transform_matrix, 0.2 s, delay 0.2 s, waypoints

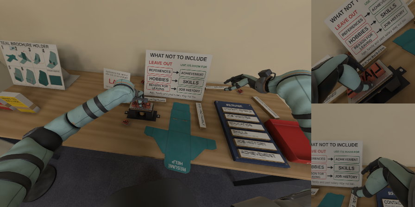R 470 -432 1037, 40 59 -71, 82 -57 -1, 27, tips 13 12 104, 13 66 106, 5 37 62. L 540 -32 902, -6 -16 -98, -95 30 1, 15, tips 13 -19 104, 13 -58 105, 5 -37 60. Base. Camera 153 -18 1343, 64 -15 -75, -19 -98 3
right matrix: 0.405 0.824 0.395 0.470 0.580 -0.566 0.585 -0.432 0.706 -0.008 -0.708 1.037; gripper: 0.027; thumb: 0.013 0.012 0.104; index: 0.013 0.066 0.106; middle: 0.005 0.037 0.062
left matrix: -0.298 -0.952 -0.064 0.540 -0.939 0.304 -0.162 -0.032 0.174 0.011 -0.985 0.902; gripper: 0.015; thumb: 0.013 -0.019 0.104; index: 0.013 -0.058 0.105; middle: 0.005 -0.037 0.060
base: 0.000 0.000 0.000

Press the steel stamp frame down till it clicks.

right matrix: 0.404 0.824 0.396 0.468 0.581 -0.566 0.585 -0.432 0.706 -0.006 -0.708 1.038; gripper: 0.026; index: 0.013 0.067 0.105
left matrix: -0.298 -0.954 -0.042 0.540 -0.939 0.301 -0.167 -0.031 0.172 -0.010 -0.985 0.948; gripper: 0.026; thumb: 0.013 -0.012 0.105; index: 0.012 -0.067 0.105; middle: 0.005 -0.037 0.062
